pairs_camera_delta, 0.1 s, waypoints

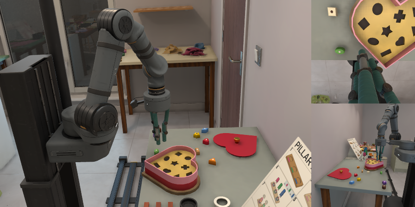R 16 142 1181, 6 92 38, 68 24 -70, 22. Base. Camera 696, -6 -92 -38

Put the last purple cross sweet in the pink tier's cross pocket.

position x=-6 y=-25 z=+71 rotation rx=+0.1 ry=+0.4 rz=+0.4 grip=+15 | base forward=+0 left=+0 turn_left=+0.0
